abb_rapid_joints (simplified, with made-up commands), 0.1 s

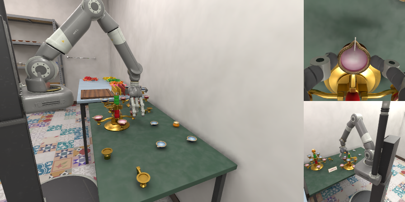R joints 14 33 5 114 -18 41 90, 533 -90 97, -4 -2 -100, -25 -97 3, 51, tips 0 -39 176, 30 95 177, 0 36 178, -30 95 176. Torso joints 734. Base. Camera -24 -896 455, 64 71 -28, 75 -66 5
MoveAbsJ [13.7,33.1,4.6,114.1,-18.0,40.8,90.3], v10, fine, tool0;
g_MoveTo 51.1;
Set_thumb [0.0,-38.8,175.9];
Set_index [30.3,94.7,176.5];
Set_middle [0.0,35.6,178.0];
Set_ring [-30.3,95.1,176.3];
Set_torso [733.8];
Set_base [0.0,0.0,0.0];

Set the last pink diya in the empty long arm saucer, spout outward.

MoveAbsJ [13.5,33.4,4.5,114.3,-17.8,40.2,90.6], v30, fine, tool0;
g_MoveTo 36.7;
Set_thumb [0.0,-31.7,174.8];
Set_index [30.3,94.3,176.7];
Set_middle [0.0,24.7,176.0];
Set_ring [-30.3,95.0,176.4];
